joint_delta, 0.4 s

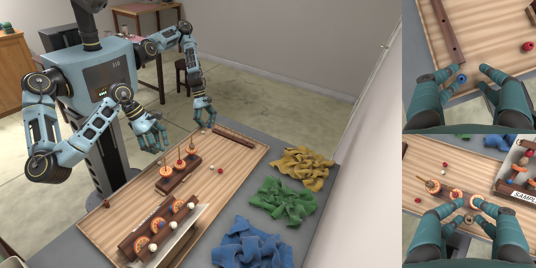R joints 52 31 -49 130 46 -107 141, 445 -71 183, 48 16 -86, 33 -94 0, 13, tips 19 -15 130, 19 14 130, -19 18 131, -19 -18 131. L joints 29 101 -60 138 53 -36 127, 390 306 43, 48 -18 -86, -35 -94 0, 33, tips 19 25 131, 19 -25 131, -19 -25 131, -19 25 131. Torso joints 658. Base. Camera 910 -486 736, -45 64 -63, 81 59 2

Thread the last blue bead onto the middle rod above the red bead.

R568519495409550555448499t500500500i500500500m500496499r500504499 L500501500501501501500499t500500500i500500500m500501500r500499499 B500500500
